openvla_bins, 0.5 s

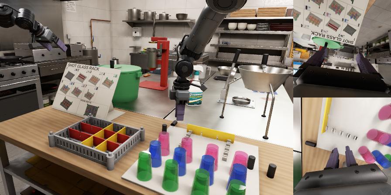R 139 79 853, -2 95 31, 3 31 -95, 24. L -477 -262 1066, 28 40 87, -92 -14 36, 94. Base. Camera 1307, 3 -95 -31

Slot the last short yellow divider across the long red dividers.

220 127 135 127 196 149 65 128 128 128 128 128 128 255 128 128 128
